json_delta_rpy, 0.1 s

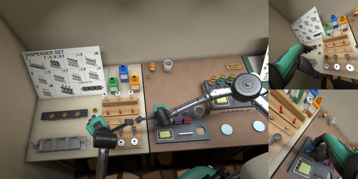R 496 33 86, -18 0 -98, 86 -48 -16, 13, tips 16 33 124, 23 61 125, 6 61 125, -10 43 56, -22 42 51. L 538 296 242, 1 1 -100, -100 0 -1, 96, tips 15 12 123, 21 -106 124, 4 -106 125, -13 -107 122, -28 -104 102. Base. Camera 216 294 1056, 45 -23 -87, -53 -84 -6

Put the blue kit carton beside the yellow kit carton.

{"right": {"position": {"x": 0.2, "y": -0.1, "z": -1.2}, "rotation": {"roll": 0.0, "pitch": 0.0, "yaw": 0.5}, "grip": 0.00}}
